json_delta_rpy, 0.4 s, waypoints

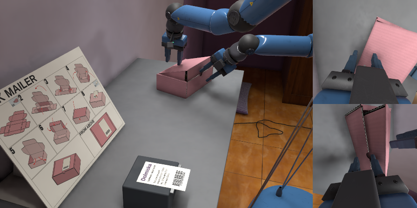R 514 -11 73, 71 2 -70, 70 2 71, 36. L 668 7 106, 16 -24 -96, -97 -22 -10, 44. Base. Camera -31 1074 575, 52 -71 -47, -80 -60 1

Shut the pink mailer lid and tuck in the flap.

{"right": {"position": {"x": -9.4, "y": -0.8, "z": 2.7}, "rotation": {"roll": -0.1, "pitch": 0.2, "yaw": 0.0}, "grip": 0.39}, "left": {"position": {"x": -1.7, "y": -0.1, "z": -3.4}, "rotation": {"roll": 0.0, "pitch": 0.1, "yaw": 0.0}}}
